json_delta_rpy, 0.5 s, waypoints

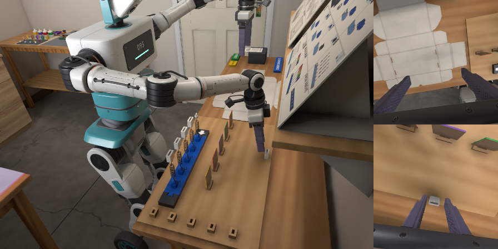R 616 -40 69, 18 3 -98, -14 99 0, 44. L 466 362 284, 0 0 -100, 0 -100 0, 128. Base. Camera 692 -838 700, -35 75 -56, 93 37 -8

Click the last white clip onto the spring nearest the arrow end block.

{"right": {"position": {"x": 21.6, "y": 1.0, "z": -5.8}, "rotation": {"roll": 0.2, "pitch": -1.3, "yaw": -5.9}}, "left": {"position": {"x": 0.3, "y": -1.1, "z": 0.2}, "rotation": {"roll": -0.1, "pitch": 0.0, "yaw": 0.0}}}
